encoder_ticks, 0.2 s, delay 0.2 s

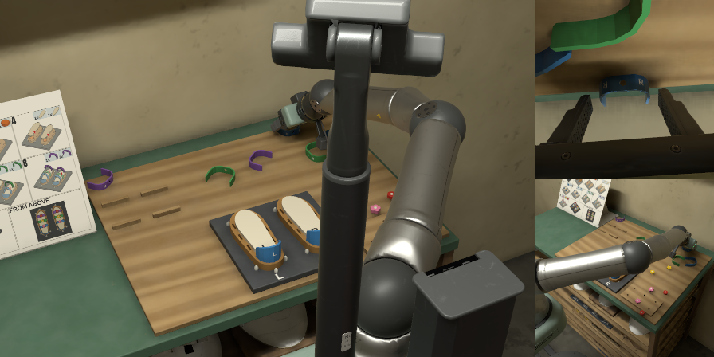R joints 50 77 61 69 100 -24 -162, 807 -222 37, 71 4 -70, -6 100 0, 72. Torso joints 542. Base. Camera -688 532 1141, 72 -33 -61, -42 -91 -1
2615,2924,2743,2834,3189,1770,209,72,542,0,0,2048

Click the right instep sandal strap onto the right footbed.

2600,2943,2744,2805,3191,1768,195,72,542,0,0,2048
